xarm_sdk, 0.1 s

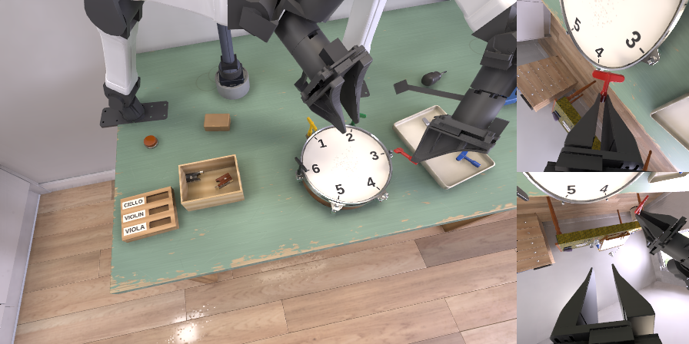R 331 211 223, 77 51 -38, -52 85 8, 29. L 369 369 133, 54 -33 -77, -39 72 -58, 9. Camera 596 39 612, -44 1 -90, 11 99 -4
right.set_servo_cartesian([330.7, 210.7, 223.5, 167.7, 66.9, -160.1])
right.set_gripper_position(323)
left.set_servo_cartesian([369.4, 368.6, 132.7, -143.0, 14.9, -140.5])
left.set_gripper_position(104)

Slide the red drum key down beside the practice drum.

right.set_gripper_position(324)
left.set_servo_cartesian([376.6, 340.1, 149.1, -134.6, 6.5, -131.3])
left.set_gripper_position(0)
